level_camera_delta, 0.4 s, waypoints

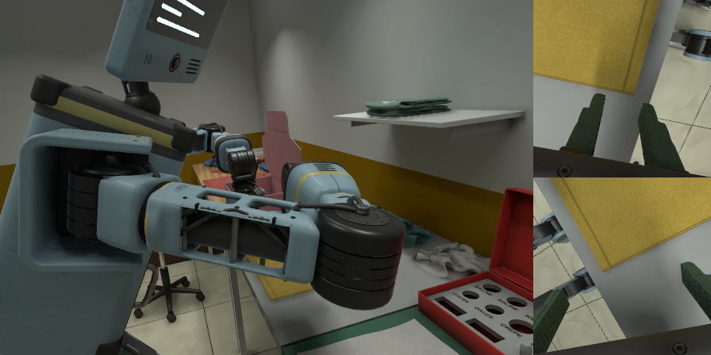R 15 373 692, -19 97 16, 98 19 2, 110. L -90 386 941, 0 100 0, -96 0 -29, 34. Base. Camera 466, -2 24 97, 100 10 0

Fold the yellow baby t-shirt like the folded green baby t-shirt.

R469513514485469478500 L500500500 B500500500
